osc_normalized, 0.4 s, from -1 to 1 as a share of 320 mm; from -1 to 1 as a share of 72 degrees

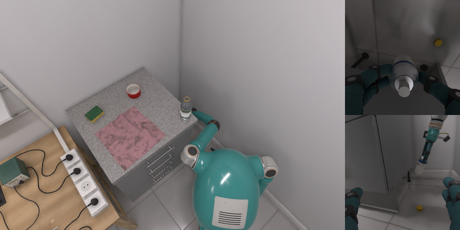R 367 53 242, 42 91 0, 91 -42 -5, 126, tips 0 -75 146, 12 74 147, -12 74 147. L 622 296 254, -15 33 -93, -65 -74 -15, 41, tips 0 33 145, 12 -24 146, -12 -27 146. Camera -299 286 1925, 53 6 -85, 10 -99 -1

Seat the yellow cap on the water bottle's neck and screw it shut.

[0.000, 0.000, 0.000, 0.000, 0.000, 0.000, -1.00, 0.000, 0.000, 0.000, 0.000, 0.000, 0.000, 0.000, 0.000, 0.000, 0.081, 0.134, 0.587, -0.065, -0.217, 0.396, 0.59, 0.000, 0.000, 0.000, 0.000, 0.000, 0.000, 0.000, 0.000, 0.000]
